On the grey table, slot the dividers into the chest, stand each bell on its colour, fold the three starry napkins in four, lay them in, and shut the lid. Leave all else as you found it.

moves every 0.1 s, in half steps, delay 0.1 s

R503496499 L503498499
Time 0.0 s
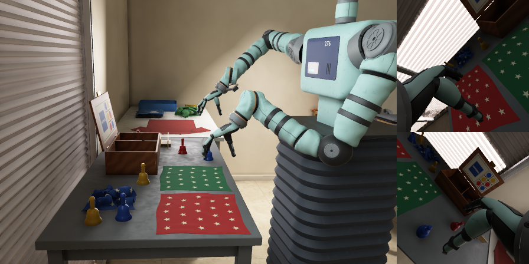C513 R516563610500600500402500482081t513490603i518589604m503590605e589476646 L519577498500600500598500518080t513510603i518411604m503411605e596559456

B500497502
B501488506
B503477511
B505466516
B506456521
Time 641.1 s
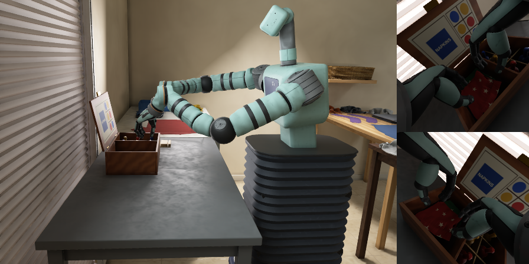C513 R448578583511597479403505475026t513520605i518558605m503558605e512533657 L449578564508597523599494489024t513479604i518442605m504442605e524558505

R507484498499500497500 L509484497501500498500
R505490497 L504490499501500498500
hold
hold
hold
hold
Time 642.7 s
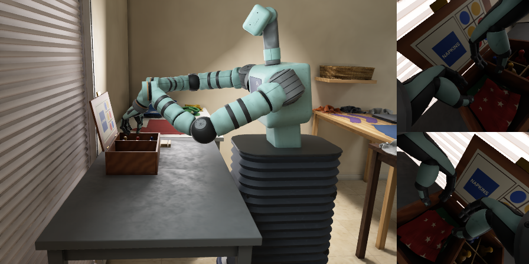C513 R435575581511597478403506474026t513520605i518558605m503558605e497530657 L436575562508597523599494489024t513479604i518442605m504442605e508557503

hold
hold
hold
hold
hold
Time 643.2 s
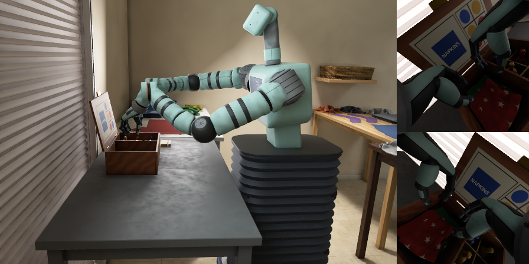C513 R433576581512597478404506474026t513520605i518558605m503558605e497531656 L435576562509597523599493489024t513479604i518442605m504442605e508557504

hold
R497486501501500504500i500501500 L507488492499500502500t500505500i500495500m500495500
R494472506501502509500 L514476483497500503500t500511500i500489500m500489500
R493456510503504516500 L523464472496500505500t500513500i500487500m500487500
R490444512504504520500 L532456464496500507500
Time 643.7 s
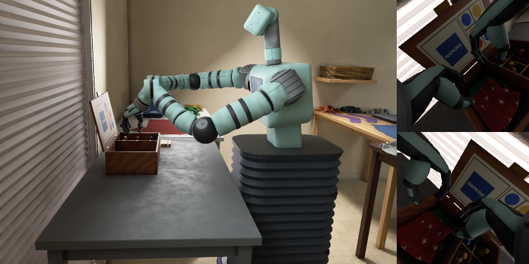C513 R432570583505598479403500476026t513520605i518559605m503558605e497528658 L438572559506597521599496489043t513488604i518433605m504432606e509557500

R489440509504504522500 L535462461494502506500
R487442507502504521500 L536472457494502506500
R486448506503506516500 L538480453494500505500
R484450505506506508500 L540488452496500501500
R482450503505506506500 L541490450496500501500
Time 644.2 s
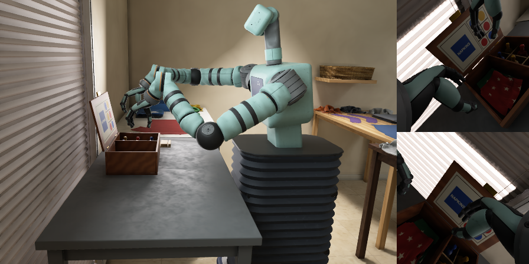C513 R428557585489598483403485480026t513520605i518559605m503558605e498524660 L447565548501599517599501489052t513493604i518428605m504428605e512559491

R485454500505506506500 L541490448
R485454500504506508500 L543492448496500499500
R484454499504506508500 L546494447496500499500
R483458501505506506500 L546494447496500501500
R481462500505506506500 L546496447
